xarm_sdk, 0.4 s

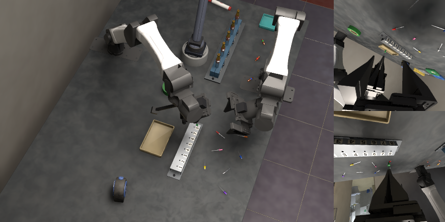R 348 91 92, -28 50 -82, -94 -32 12, 1. L 325 202 109, 15 -76 -63, 90 37 -24, 75. Camera 1373 265 1656, -55 -14 -83, -30 95 3
right.set_servo_cartesian([348.3, 91.0, 92.2, 171.7, 33.8, -75.8])
right.set_gripper_position(11)
left.set_servo_cartesian([324.9, 201.8, 108.6, -159.1, 47.8, 128.4])
left.set_gripper_position(850)

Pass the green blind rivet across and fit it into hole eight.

right.set_servo_cartesian([325.5, 91.0, 94.7, 180.6, 20.8, -75.6])
right.set_gripper_position(0)
left.set_servo_cartesian([322.4, 207.9, 113.9, -159.7, 48.0, 127.3])
